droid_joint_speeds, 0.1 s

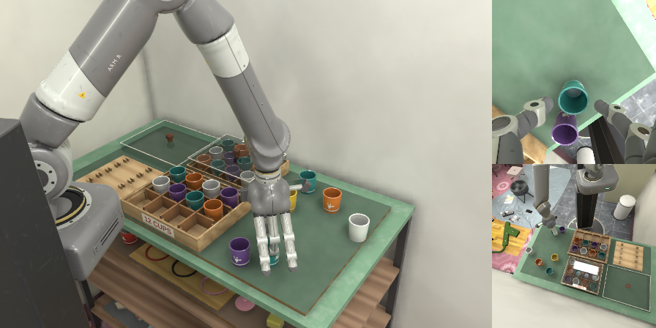R joints 57 37 2 120 -11 26 102, 315 -372 92, -1 0 -100, -94 -35 1, 64, tips 0 -45 176, 30 125 157, 0 43 178, -30 125 157. Torso joints 846. Base. Camera -530 -535 835, 83 21 -52, 22 -98 -5

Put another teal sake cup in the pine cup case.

[0.01, 0.13, -0.02, -0.04, 0.03, -0.11, 0.01, 0.57, 0.000, 0.000, 0.000, 0.000, 0.000, 0.000, 0.000, 0.000, 0.000, 0.000, 0.000, 0.000, 0.000, 0.000, 0.000, 0.00]
